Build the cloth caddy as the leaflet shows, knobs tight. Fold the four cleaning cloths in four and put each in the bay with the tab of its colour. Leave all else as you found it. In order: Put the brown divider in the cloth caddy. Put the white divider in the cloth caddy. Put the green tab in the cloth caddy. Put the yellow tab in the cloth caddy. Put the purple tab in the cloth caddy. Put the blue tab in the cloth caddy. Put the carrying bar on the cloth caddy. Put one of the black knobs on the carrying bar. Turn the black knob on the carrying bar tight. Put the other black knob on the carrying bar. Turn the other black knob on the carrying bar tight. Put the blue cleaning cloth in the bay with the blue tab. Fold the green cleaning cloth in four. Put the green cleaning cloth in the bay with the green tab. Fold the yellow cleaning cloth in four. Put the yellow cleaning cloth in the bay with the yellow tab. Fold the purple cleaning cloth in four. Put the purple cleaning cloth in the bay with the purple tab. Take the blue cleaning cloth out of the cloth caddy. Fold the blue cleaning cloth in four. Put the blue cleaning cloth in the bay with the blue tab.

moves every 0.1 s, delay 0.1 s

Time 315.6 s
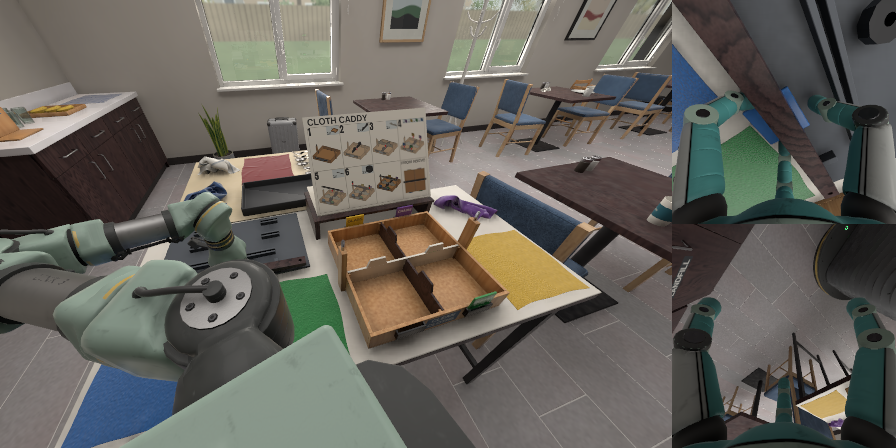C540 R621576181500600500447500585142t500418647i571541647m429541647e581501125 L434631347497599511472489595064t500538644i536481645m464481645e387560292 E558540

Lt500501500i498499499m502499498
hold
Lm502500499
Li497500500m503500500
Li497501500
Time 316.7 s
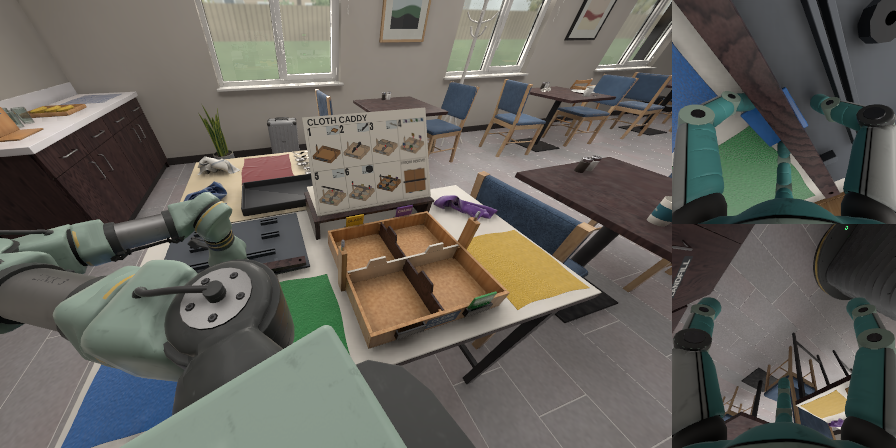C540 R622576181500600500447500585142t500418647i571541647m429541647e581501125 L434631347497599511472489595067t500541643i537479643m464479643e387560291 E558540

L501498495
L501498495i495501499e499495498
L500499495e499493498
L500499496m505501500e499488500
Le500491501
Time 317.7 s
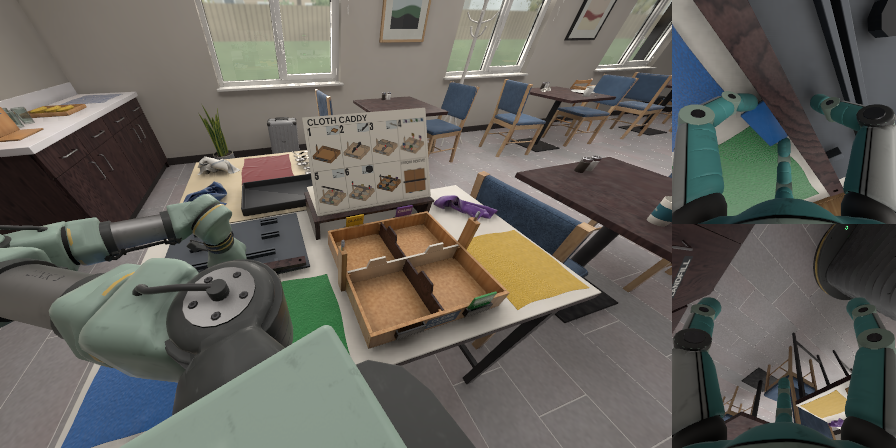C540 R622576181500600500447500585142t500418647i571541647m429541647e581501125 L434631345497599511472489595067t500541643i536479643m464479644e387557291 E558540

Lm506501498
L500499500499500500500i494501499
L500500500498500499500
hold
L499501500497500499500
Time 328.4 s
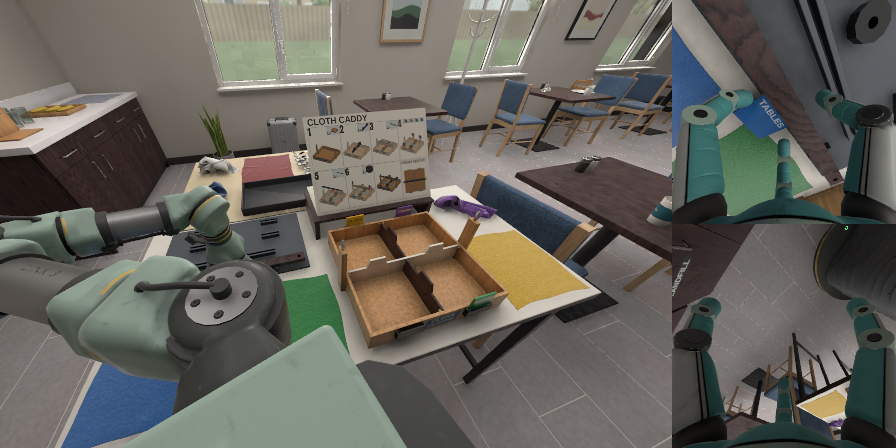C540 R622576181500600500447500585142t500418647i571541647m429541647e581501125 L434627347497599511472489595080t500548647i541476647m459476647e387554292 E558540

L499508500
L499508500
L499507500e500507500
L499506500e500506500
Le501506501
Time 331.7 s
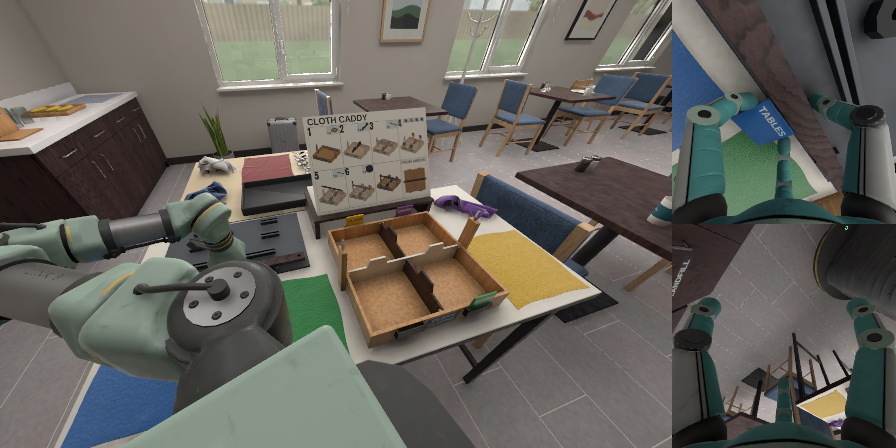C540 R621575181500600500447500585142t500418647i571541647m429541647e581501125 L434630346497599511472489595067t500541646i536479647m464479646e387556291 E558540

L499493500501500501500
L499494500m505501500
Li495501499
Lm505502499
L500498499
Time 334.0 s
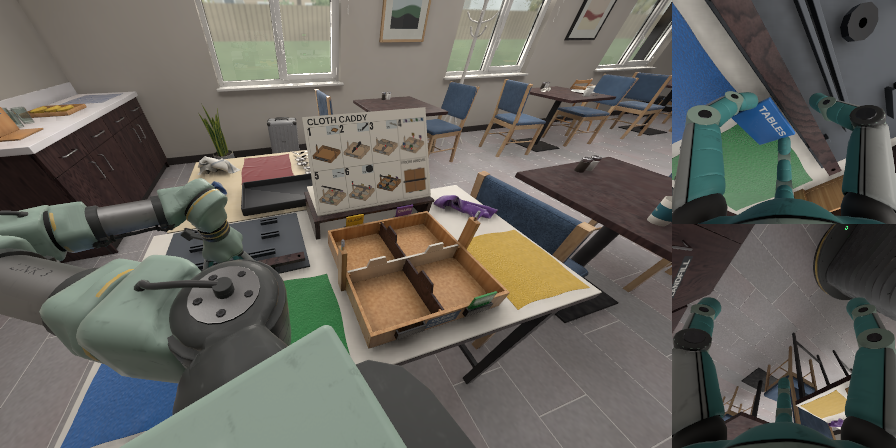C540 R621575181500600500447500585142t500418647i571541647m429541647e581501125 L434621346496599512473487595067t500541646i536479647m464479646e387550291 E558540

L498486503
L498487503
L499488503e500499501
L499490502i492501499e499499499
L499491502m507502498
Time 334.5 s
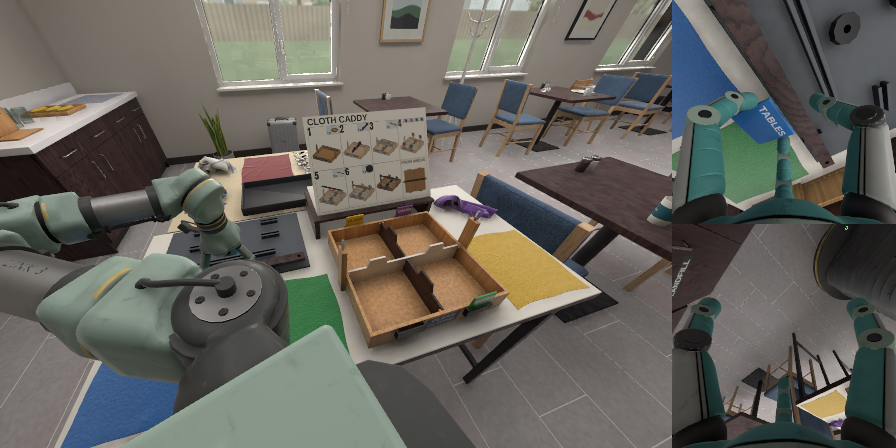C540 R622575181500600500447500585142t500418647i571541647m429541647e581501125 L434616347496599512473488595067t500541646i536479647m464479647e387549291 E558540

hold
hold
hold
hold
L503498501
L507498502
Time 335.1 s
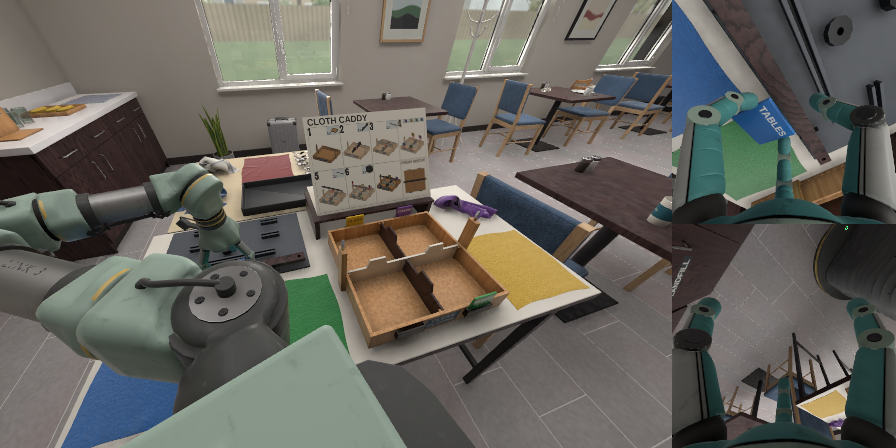C540 R621576181500600500447500585142t500418647i571541647m429541647e581501125 L434615348496599512473488595066t500541646i536479647m464480647e387548291 E558540

L512497503
L516496504m508501499
L520495506
L523495507i492502499
L526495507
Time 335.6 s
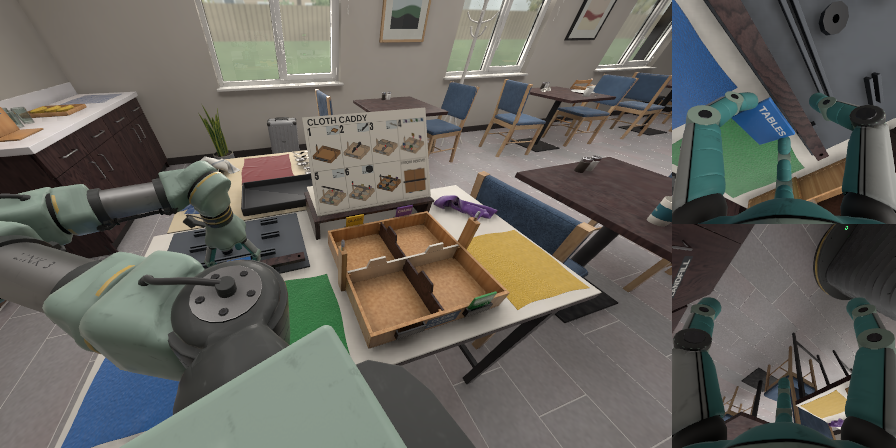C540 R622576181500600500447500585142t500418647i571541647m429541647e581501125 L438614349496599512472488595066t500541646i536479647m464480647e388548296 E558540

L527495507
L527495507i491501499
L527495508
L527494507e513504532
L527494507
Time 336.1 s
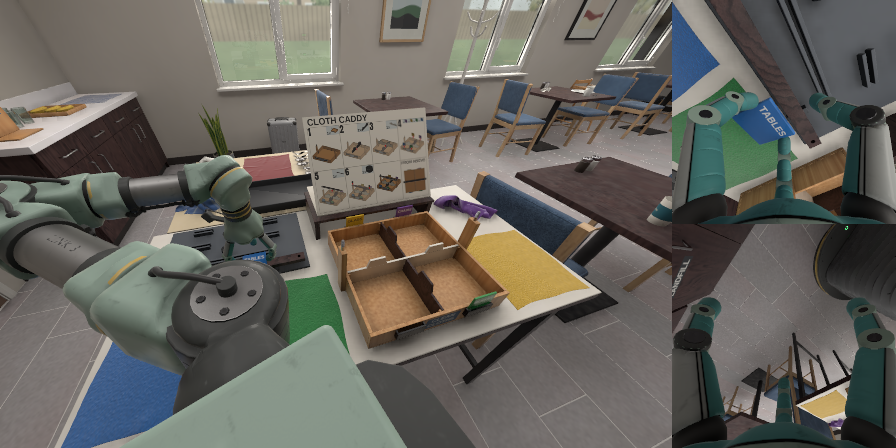C540 R621576181500600500447500585142t500418647i571541647m429541647e581501125 L449612352496599512472488595066t500541646i536480647m464479647e393548309 E558540

L527494507
L527494507
L527494508m509501499
L526494507
L527495508
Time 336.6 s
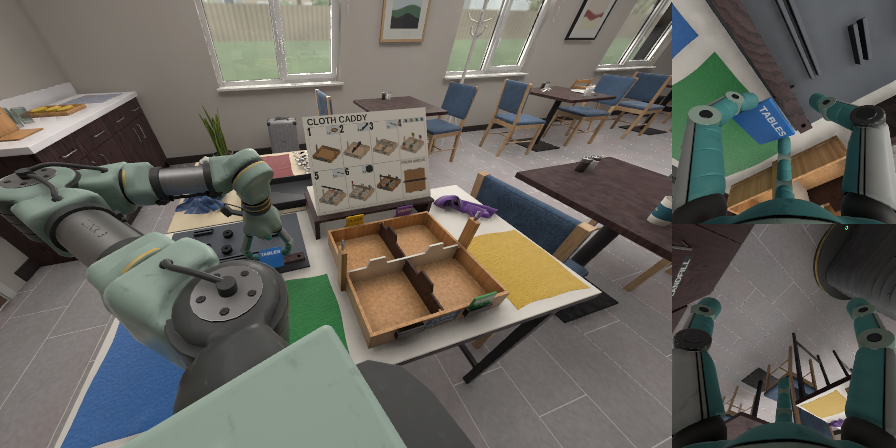C540 R621575180500600500447500585142t500418647i571541647m429541647e581501125 L460610355496599512472488595066t500541646i536479647m464479647e398549321 E558540

L527495507
L527495507
L527494507
L527494507
L527495506e521506527
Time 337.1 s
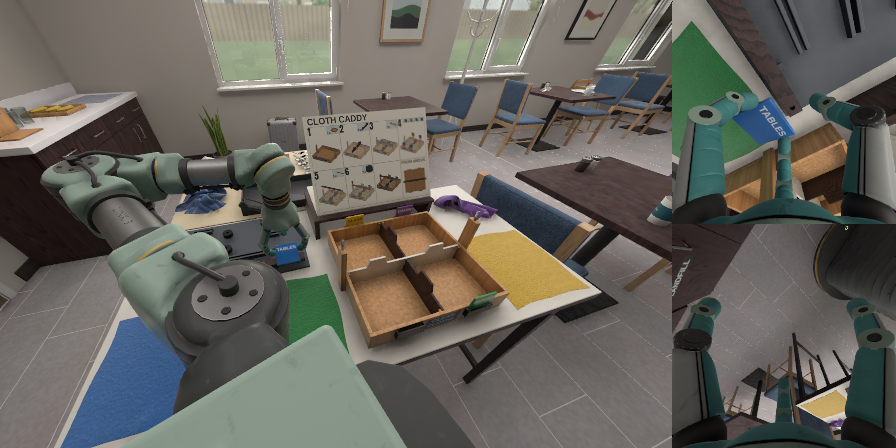C540 R621575180500600500447500585142t500418647i571541647m429541647e581501125 L469609358496599512472488595066t500541646i536479647m464479647e404549329 E558540

L528495506
L528495506
L528495506
L527495505m510501498
L527495505
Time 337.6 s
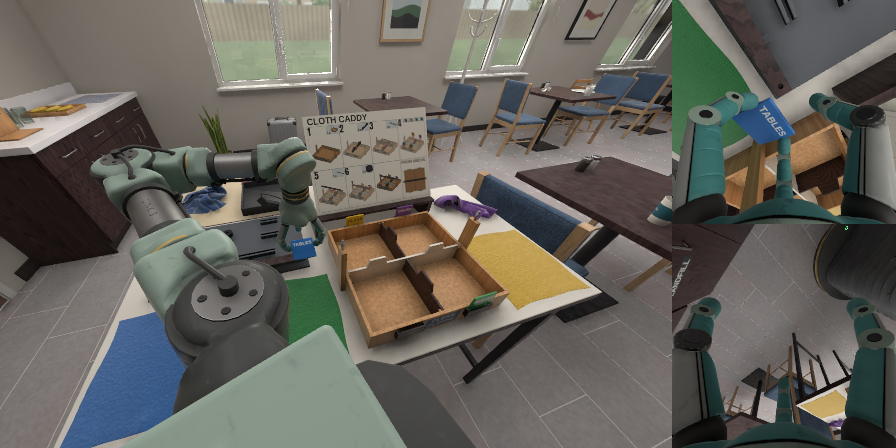C540 R621575180500600500447500585142t500418647i571541647m429541647e581501125 L480607361496599512472488595066t500541646i536479647m464479647e414551341 E558540

L527495505
L528496505
L528496506
L528496505
L527495505
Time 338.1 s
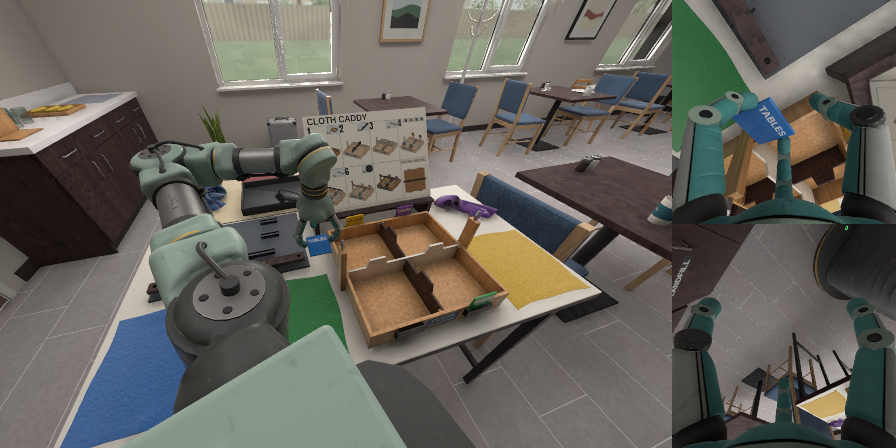C540 R621575180500600500447500585142t500418647i571541647m429541647e581501125 L490606363496599512473488595066t500541646i536479647m464479647e422552348 E558540

L528495505
L527495505i490502498
L528495505
L528495505m509502498
L528496504
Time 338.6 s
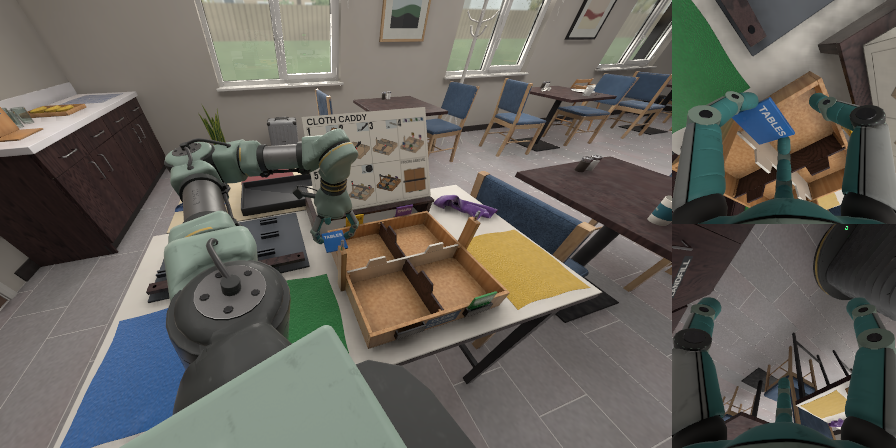C540 R621575180500600500447500585142t500418647i571541647m429541647e580501125 L501605365496599512472488595066t500541646i536480647m464479647e435554356 E558540

L528496502
L528497500
L528497498
L528498496
L528498495m510501499
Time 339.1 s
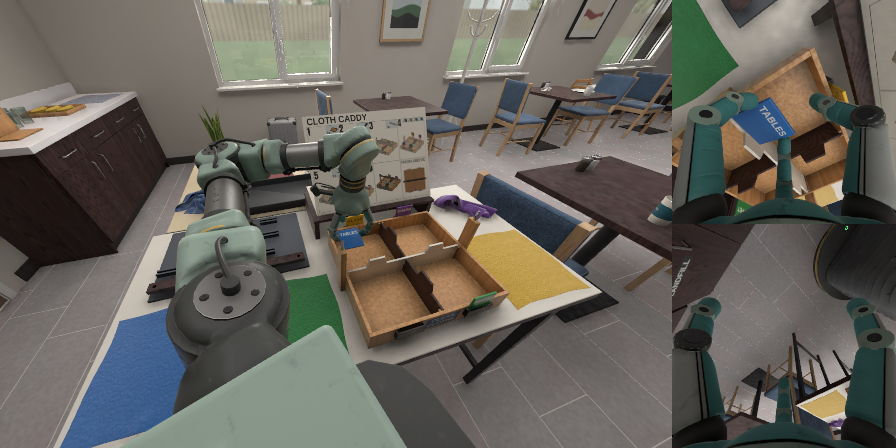C540 R621575180500600500447500585142t500418647i571541647m429541647e580501125 L512604366496599512473488595066t500541646i536480647m464480646e446556360 E558540

L527499494i490501498e530501510
L527499493e529500509
L524499490
L521499487
L517499482
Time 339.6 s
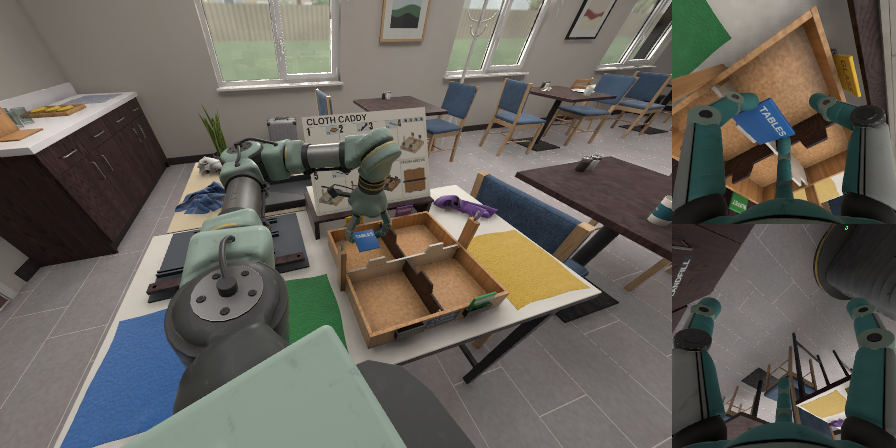C540 R621575180500600500447500585142t500418647i571541647m429541647e580501125 L522604363496599512473488595066t500541646i535480647m464480647e456556363 E558540

L513499478
L510499474
L508499472
L507499472
L507499472m511501498
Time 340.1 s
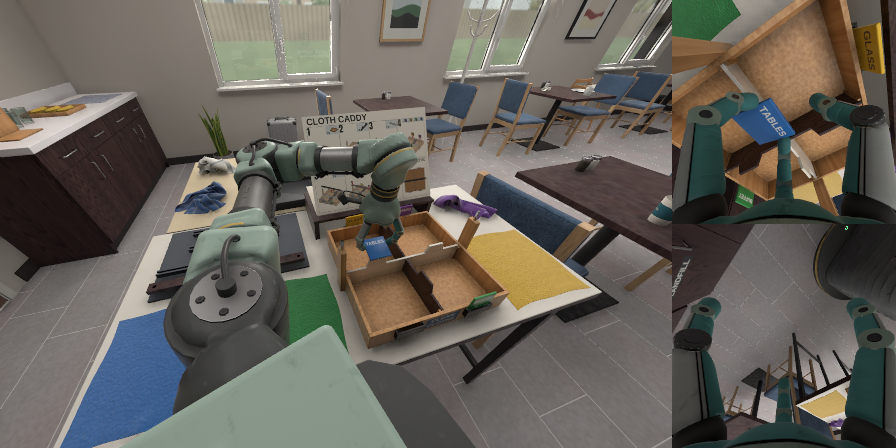C540 R621575180500600500447500585142t500418647i571541647m429541647e580501125 L527604356497599512472488595066t500541646i535480647m464480647e461557364 E558540

L508499472
L508499472
L508499471
L507499471
L507500471
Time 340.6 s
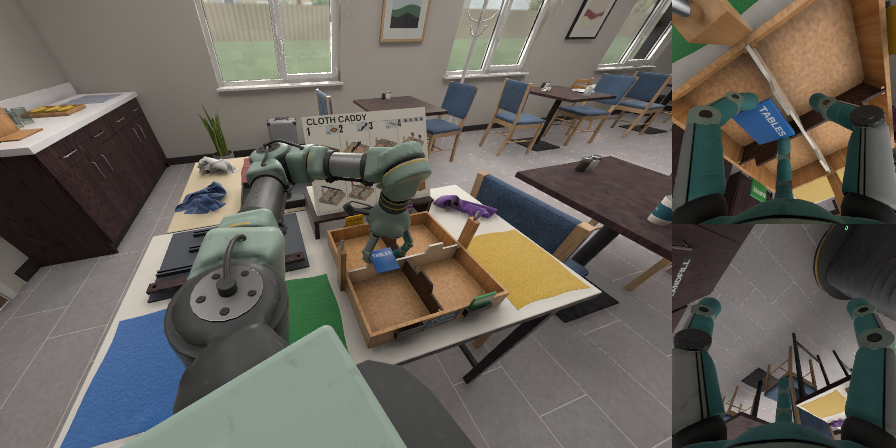C540 R621575180500600500447500585142t500418647i571541647m429541647e580501125 L530604346496599512472488595066t500541646i536480647m464479647e468558365 E558540

L507501472
L507502472
L507504473
L507506473
L506509474
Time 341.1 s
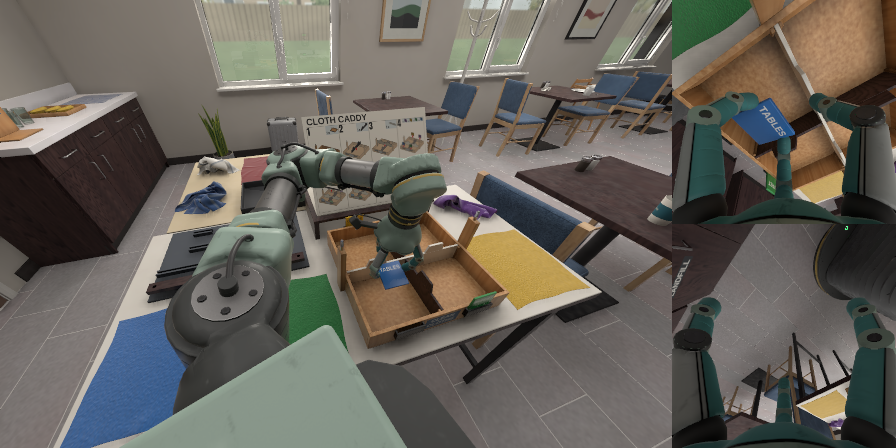C540 R621575180500600500447500585142t500418647i571541647m429541647e580501125 L533605334497599512473488595066t500541646i536480647m464479647e479560366 E558540

L506511475
L505513477
L504516482
L503519486
L501521491
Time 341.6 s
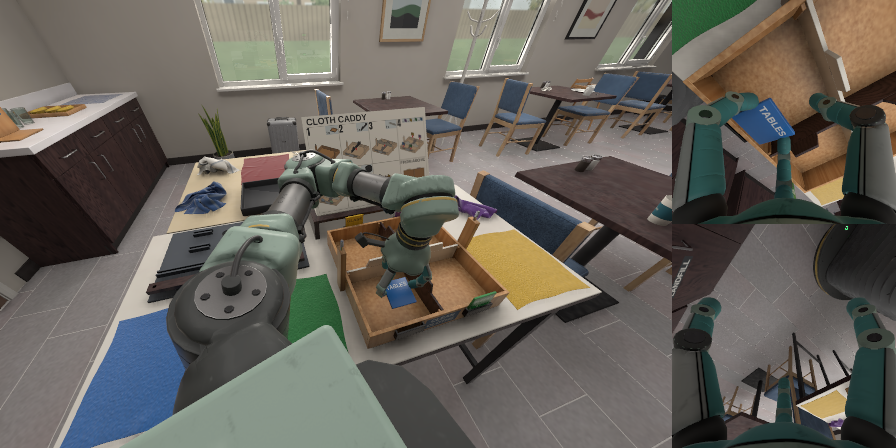C540 R621575180500600500447500585142t500418647i571541647m429541647e580501125 L536610326496599512472488595066t500541646i536480647m464479647e487565365 E558540

L501521494
L500518497
L499515498m511502497
hold
L499505500i490500498
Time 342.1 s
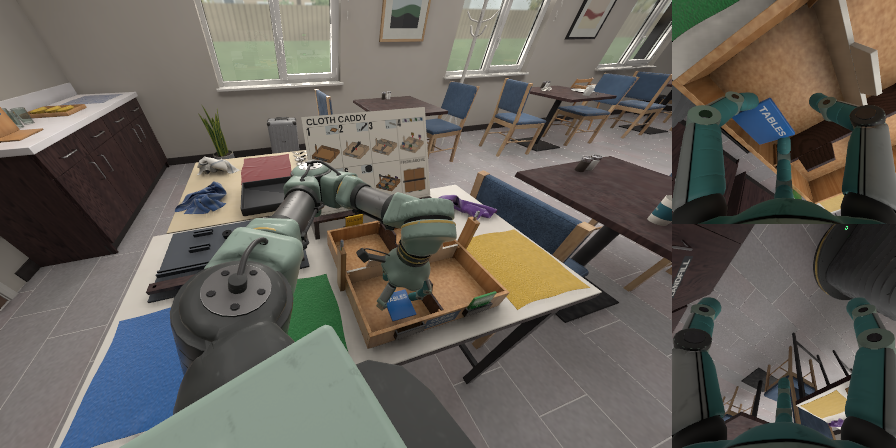C540 R621575180500600500447500585142t500418647i571541647m429541647e580501125 L536618324497599512472488595066t500541646i536479647m465480646e487569364 E558540

L499501500m511501498
hold
L499499500
Li489502498
Lm510501499
hold
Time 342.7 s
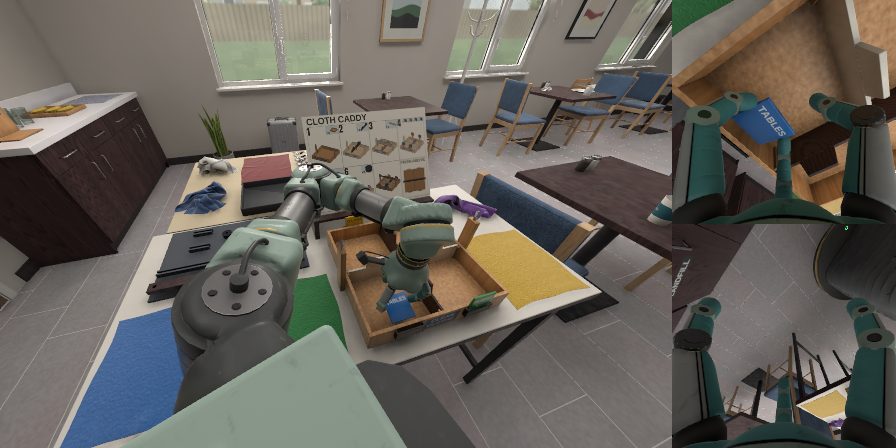C540 R621575180500600500447500585142t500418647i571541647m429541647e580501125 L536619324496599512472488595066t500541646i536479646m465480646e487569364 E558540

hold
L499498500
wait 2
L499499499i489503498
L499500498
L500500497
L500500496
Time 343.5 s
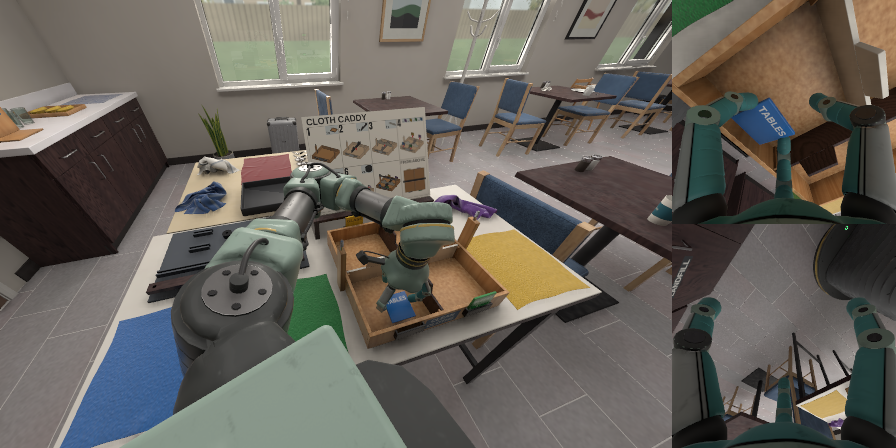C540 R621575180500600500447500585142t500418647i571541647m429541647e580501125 L536619324497599512472488595066t500541646i536479646m464479646e487570364 E558540

L501500495
L501499494
L501497495i489502499
L500495495
L500493496
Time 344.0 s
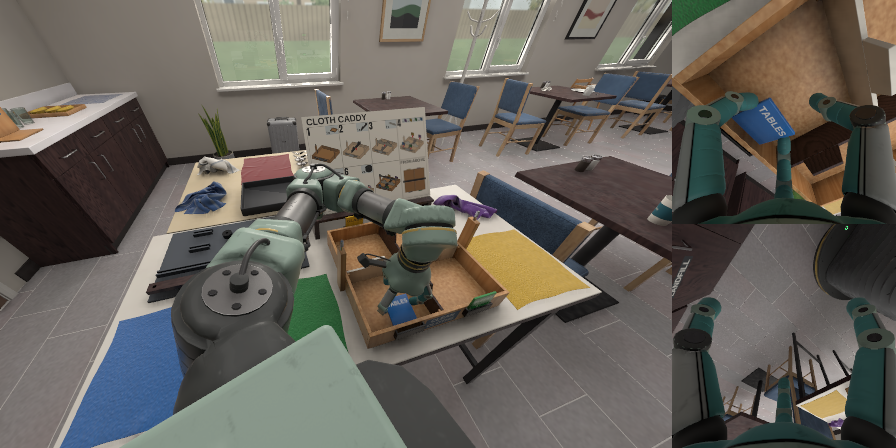C540 R621575180500600500447500585142t500418647i571541647m429541647e580501125 L537619322496599512473488595066t500541646i536479647m464479647e490570364 E558540

L500493497
L500492497
L500492497i489502498
L500492496
L500493496e507492499
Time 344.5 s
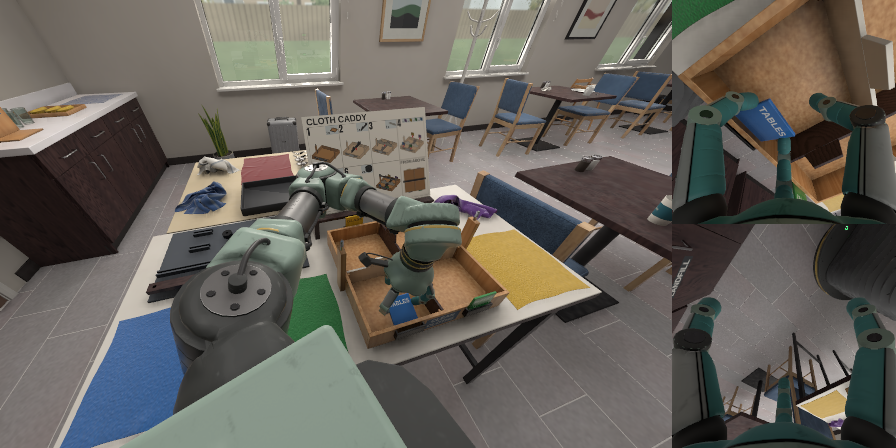C540 R621575180500600500447500585142t500418647i571541647m429541647e580501125 L537616321497599512472488595066t500541646i536480647m464479647e491569364 E558540

L500493495e505490501
L500494495e506489500
L501494494m511501499
L501494493i489502497
L501495493
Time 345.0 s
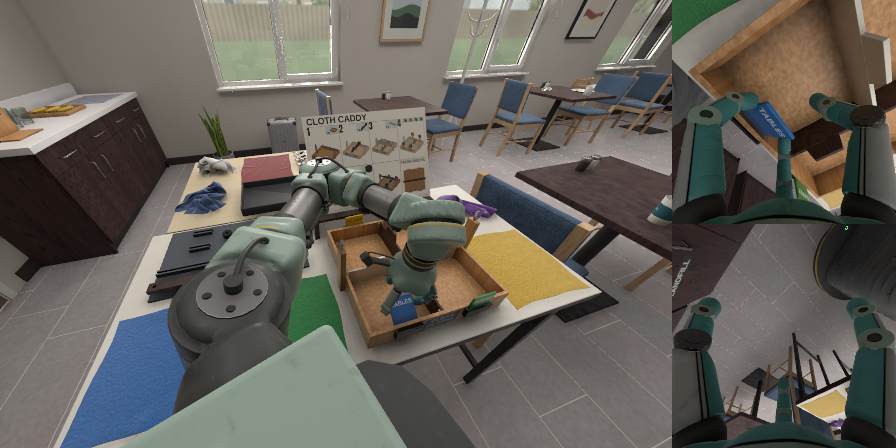C540 R621575180500600500447500585142t500418647i571541647m429541647e580501125 L538614319497599512472488595066t500541646i536480647m464480647e494565364 E558540

L501495493
L501496493i489501498
L501497493
L501498493
L501499493m511501498
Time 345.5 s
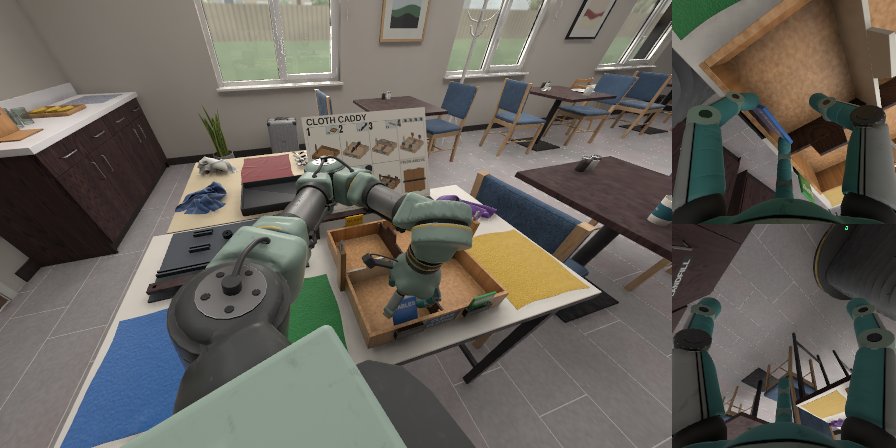C540 R621576180500600500447500585142t500418647i571541647m429541647e580501125 L538613317496599512472488595066t500541646i535480646m464480647e496565363 E558540

L501499492
L501499492
L501499493i489500498m512500497
L501499494i489500499
L500499495
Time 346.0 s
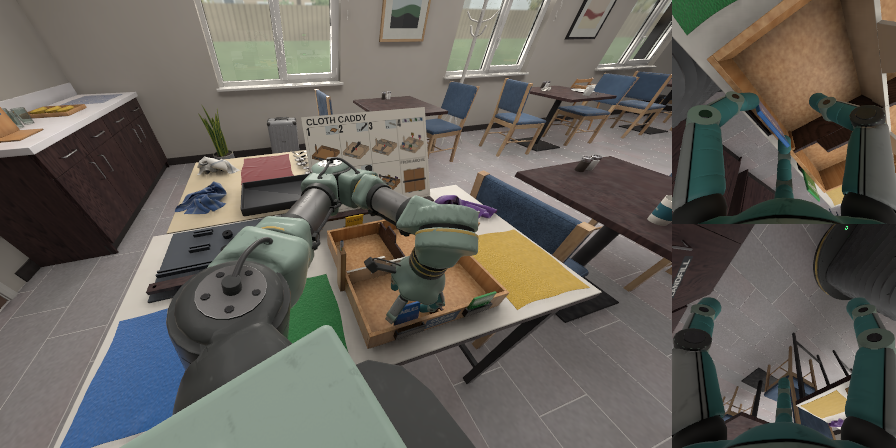C540 R621575180500600500447500585142t500418647i571541647m429541647e580501125 L539613314497599512473488595066t500541646i535480646m464480647e499565362 E558540

L500499496i489500499
hold
hold
L499499499
hold
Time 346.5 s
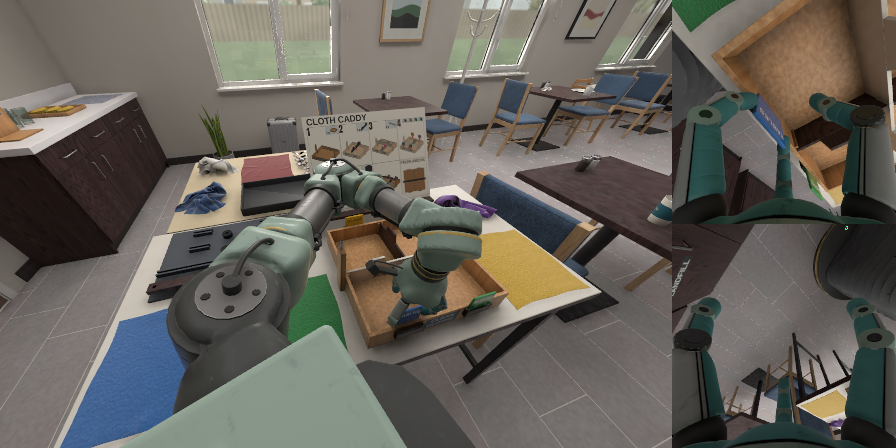C540 R621576180500600500447500585142t500418647i571541647m429541647e580501125 L540613313496599512472488595066t500541646i536479647m465479646e501566362 E558540

hold
L499498499i488501498m510501498
L499496500
L499494500
L499492500
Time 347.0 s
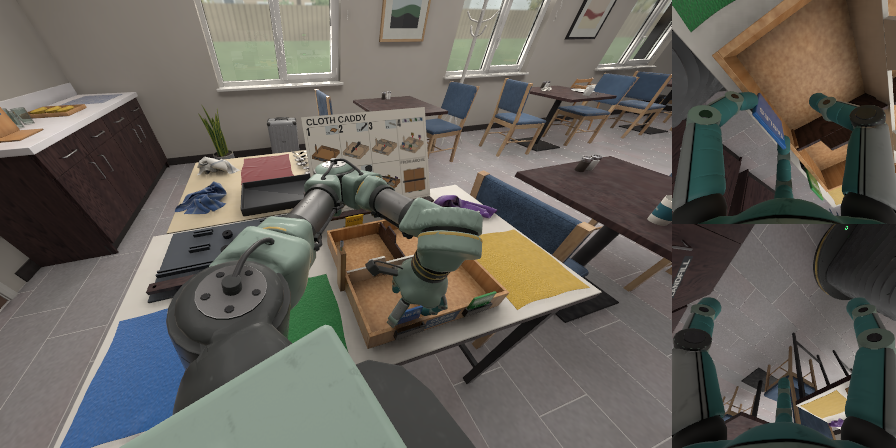C540 R621575180500600500447500585142t500418647i571541647m429541647e580501125 L540613313496599512473488595066t500541646i536479647m465479646e501565362 E558540

L499490500
L499489500i487501497
L499488500m510501499
L499488500
L499488498
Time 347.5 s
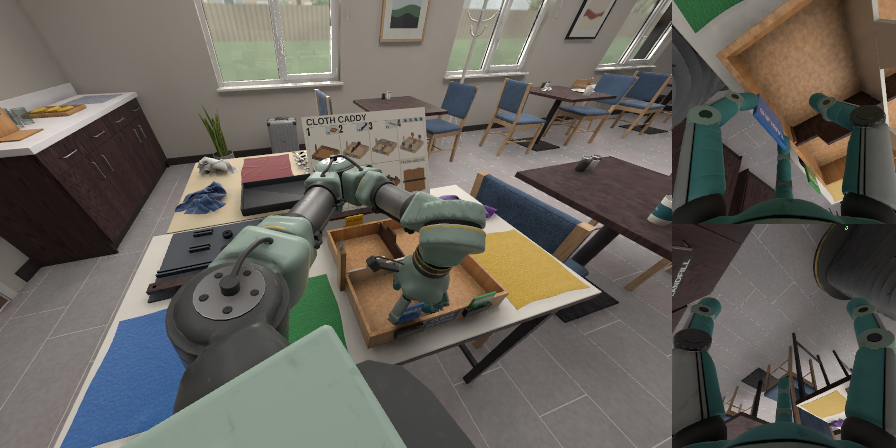C540 R621575180500600500447500585142t500418647i571541647m429541647e580501125 L540610313497599512472488595066t500541646i535479646m464479647e501563362 E558540

L499489496e505490499
L500492494i489501498e507489498
L501495492m512502498
L501499492
L501501493
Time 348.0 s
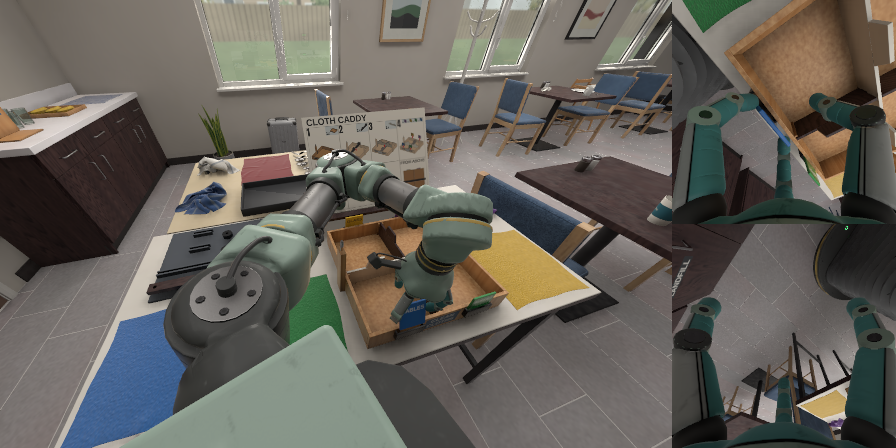C540 R621576180500600500448500585142t500418647i571541647m429541647e580501125 L540607311496599512472488595066t500541646i535479646m463479647e504560361 E558540

L501502495i490501498
L500502496
Lm513503497
L499501499
Li490502498
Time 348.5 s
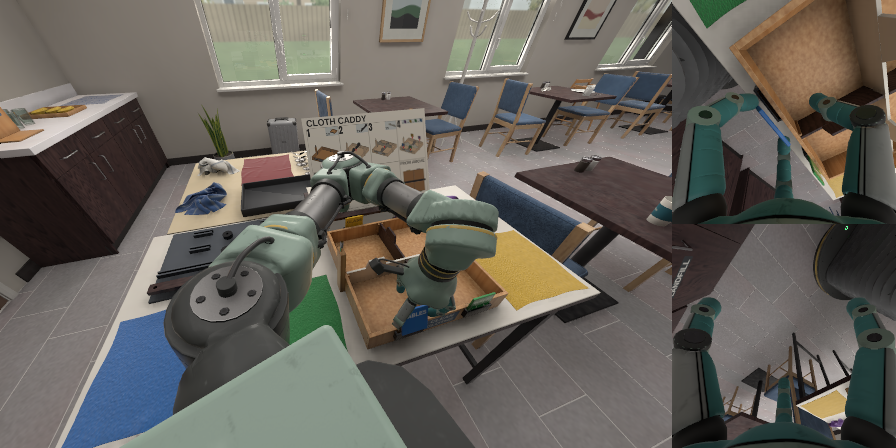C539 R618577184500600500447500585142t500418647i571541647m429541647e578502128 L537609313496599512472488595066t500541646i535479646m464479647e501562364 E558540

Li490502499
hold
Lm512502498
hold
Li489503498
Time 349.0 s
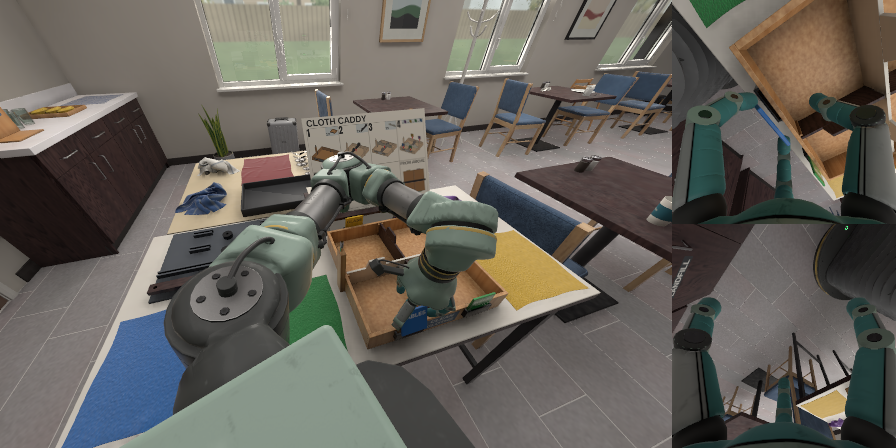C539 R618577184500600500447500585142t500418647i571541647m429541647e578502128 L537609313496599512472488595066t500541646i536479647m465480646e501562364 E558540

L499499500501500500500
L499498499503500500500i488503498
L499498499505500501500m511502499
L499497498507500502500e516485496
L499497498508500502500
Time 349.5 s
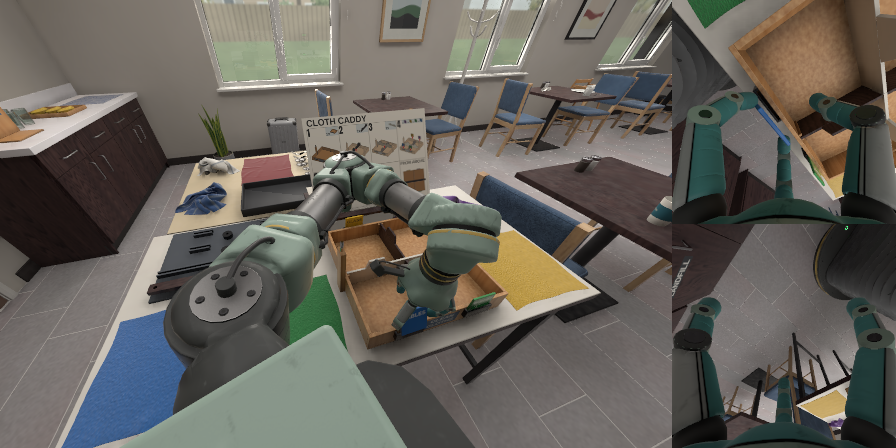C539 R618577184500600500447500585142t500418647i571541647m429541647e578502128 L537609313496599515472484595066t500541646i536479647m465480647e504561363 E558540

L499497498509500503500
L499497497510500503500e524479490
L499497498511500503500i488502498
L500497498511500503500
L500497498511500503500m511501498e526478485
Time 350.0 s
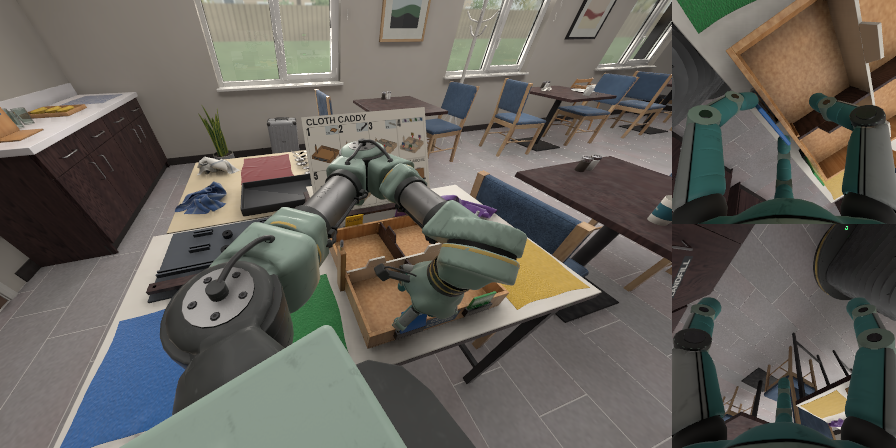C540 R621575180500600500447500585142t500418647i571541647m429541647e580501125 L540607309492596527473472592066t500541646i536479647m465480647e515553357 E558540

L500497498510500503500
L499497498510500503500i487502497e522479487
L499498499508500502500
Lm510501497e511485491
L498499500503500501500
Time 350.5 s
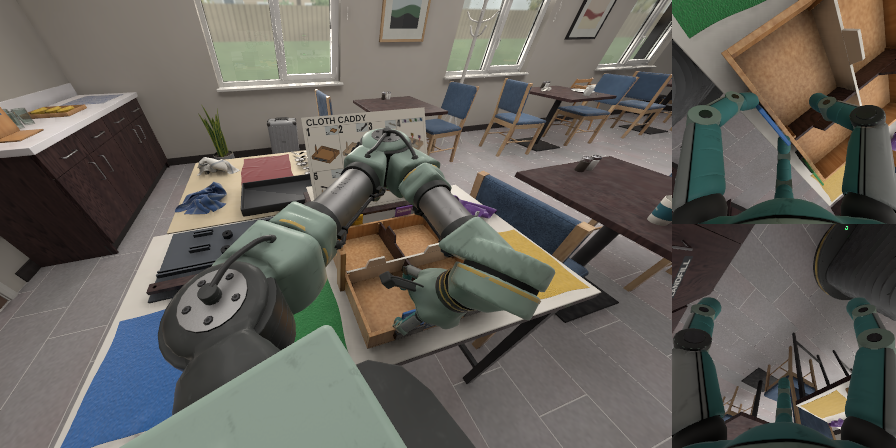C540 R621576180500600500447500585142t500418647i571541647m429541647e580501125 L541606309489591539475459588066t500541646i535480646m464479647e525545351 E558540

hold
Li488502498m511502498
hold
hold
L499499500501500500500m512502498
Li489501498
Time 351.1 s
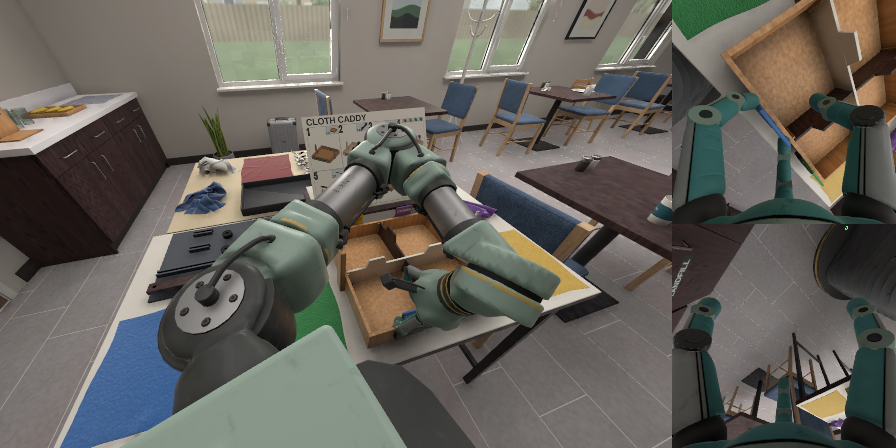C540 R621576180500600500447500585142t500418647i571541647m429541647e580501125 L541606309488591540475458587066t500541646i535480646m464479646e526543351 E558540

L499500499502500500500
L499501499503500501500
hold
L499502500
L499502500
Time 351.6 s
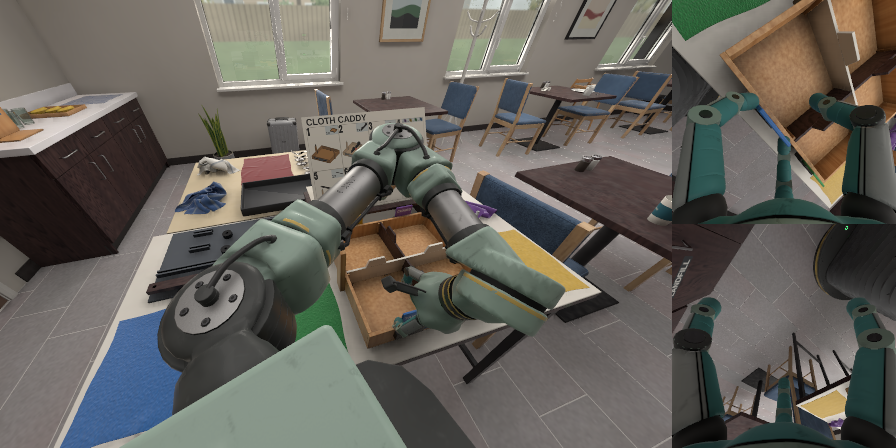C540 R621576180500600500447500585142t500418647i571541647m429541647e580501125 L541607308487589543475455586066t500541646i535480646m464479646e528543349 E558540

L498503500i489501499m512503499
L498504500e501496498
L498504500m513503499
Li489501498
L499502500m512502498
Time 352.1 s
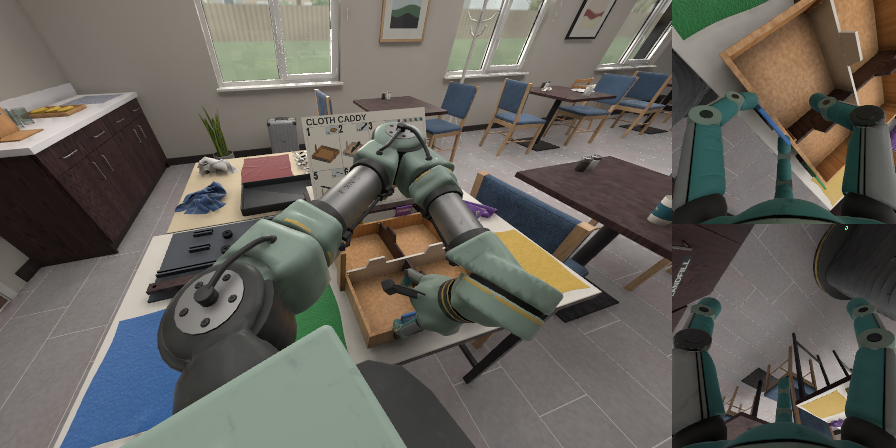C540 R621576180500600500447500585142t500418647i571541647m429541647e580501125 L541608308487589543476455586066t500541646i536479647m465480647e528543349 E558540

Li488501498
L499502500
hold
Lm512502497
L498500501
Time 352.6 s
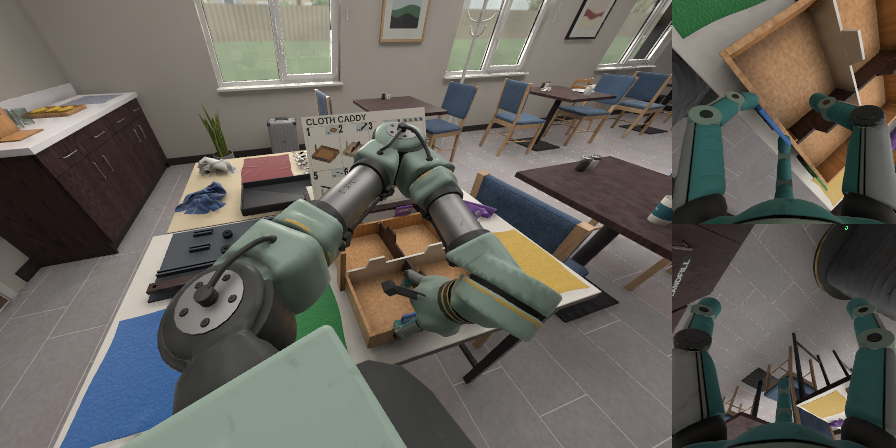C540 R621575180500600500447500585142t500418647i571541647m429541647e580501125 L541609308487589543476455586066t500541646i536480647m465480647e528543349 E558540

hold
Lm512501497
hold
hold
hold
L499501500
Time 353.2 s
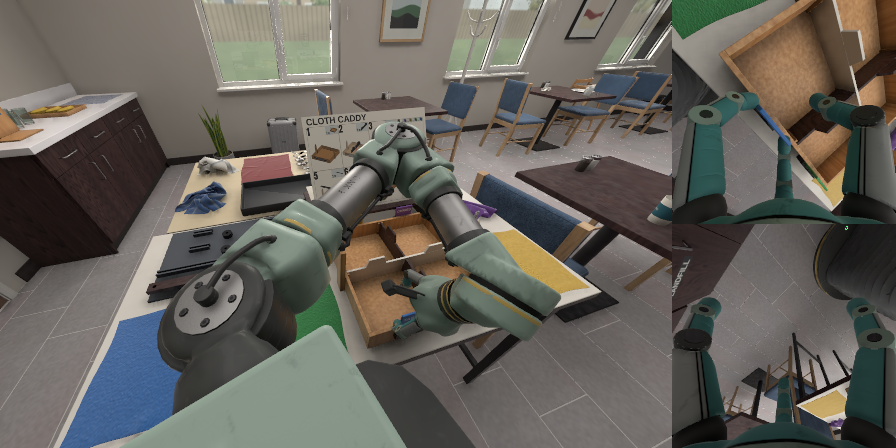C540 R621575180500600500447500585142t500418647i571541647m429541647e580501125 L541609309487589543476455586066t500541646i536480647m464480646e528543349 E558540

L498502500
L498503500
Li489500498
L498503501i489499498
hold
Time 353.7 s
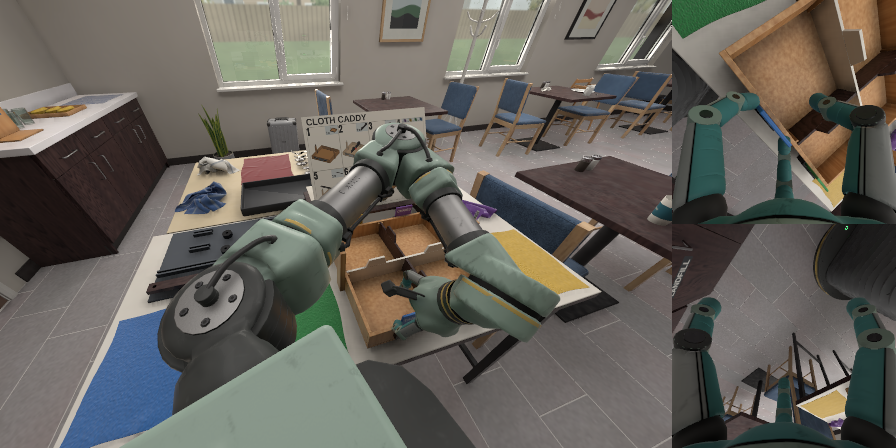C540 R621575180500600500447500585142t500418647i571541647m429541647e580501125 L541609308487589543475455586065t500541646i535481646m464480646e528543349 E558540

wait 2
Li491498499
Lm514501498
hold
Li492497500
Lm515501498
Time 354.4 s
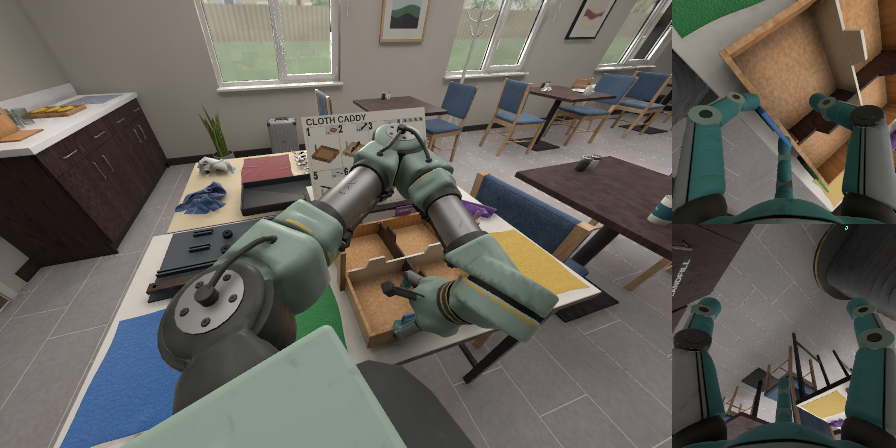C540 R621575180500600500447500585142t500418647i571541647m429541647e580501125 L541610309487589543475455586066t500541646i534481646m463479646e528543349 E558540

hold
L498502500
L498503500
L498504500
L499504501
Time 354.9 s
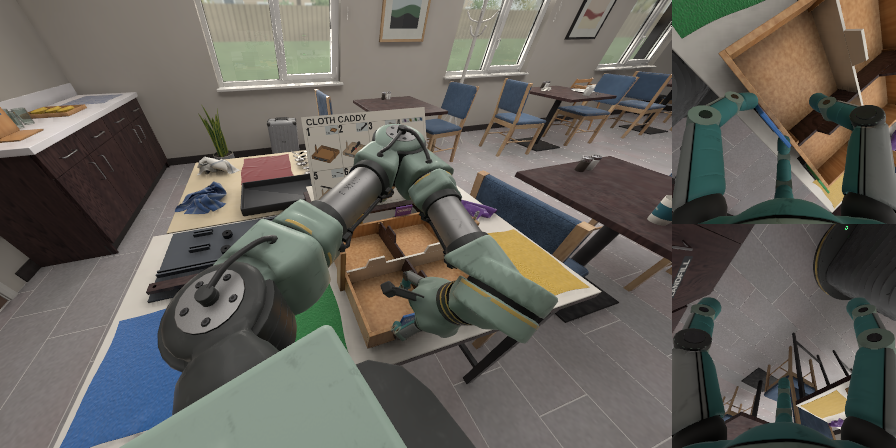C540 R621575180500600500447500585142t500418647i571541647m429541647e580501125 L541610308487589543475455586066t500541646i536479647m465479647e529544349 E558540

L499504501
L499504501
L498504501
L498504501
hold
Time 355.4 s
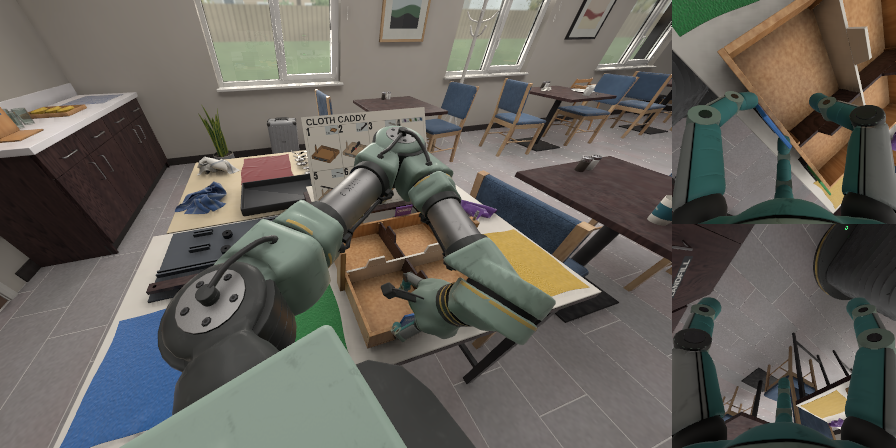C540 R621575180500600500447500585142t500418647i571541647m429541647e580501125 L541611309487589543475455586066t500541646i536479647m464479647e529545349 E558540

L497503500
hold
L497502500
Li490498499
Lm515502497
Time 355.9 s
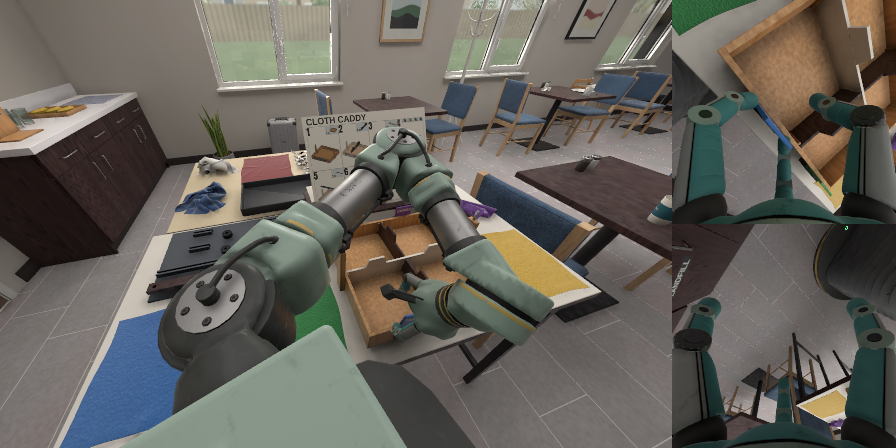C540 R621575180500600500447500585142t500418647i571541647m429541647e579501125 L541612308487589543475455586066t500541646i536480647m464479647e529545349 E558540

hold
Li489498499
Lm515501497
hold
L498501501
L498500501
L498499501m516501497
L498498500
L499498500
L500498500
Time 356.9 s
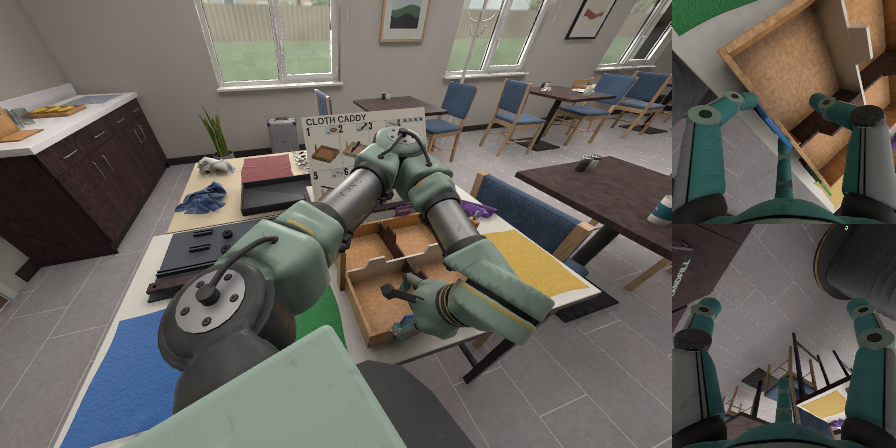C540 R621575180500600500447500585142t500418647i571541647m429541647e580501125 L541611309487589543475455586066t500541646i536479647m464480647e529545349 E558540

L501499501
L501499501
L501499501
L501500501i487500498
L500501501i486500498
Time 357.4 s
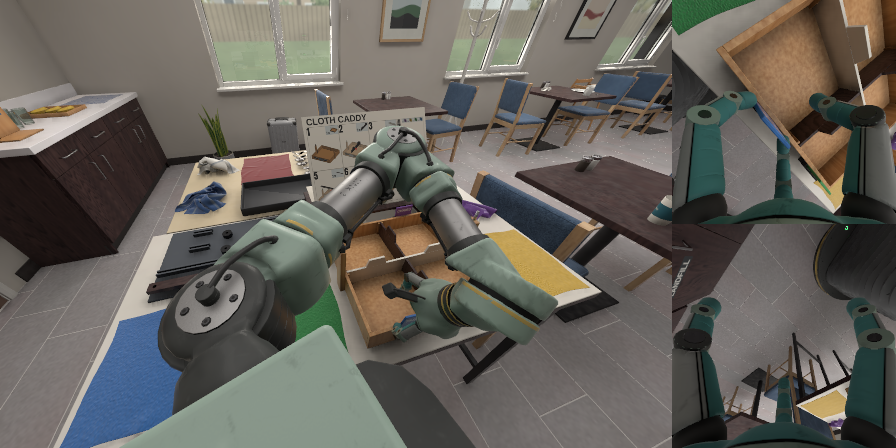C540 R621575180500600500447500585142t500418647i571541647m429541647e580501125 L541611309487589543476455586067t500541646i538478647m465479647e529544349 E558540

L499502501
L499503500i486500497m513503497
Li485500497
L499503500i485500497
Li485500498
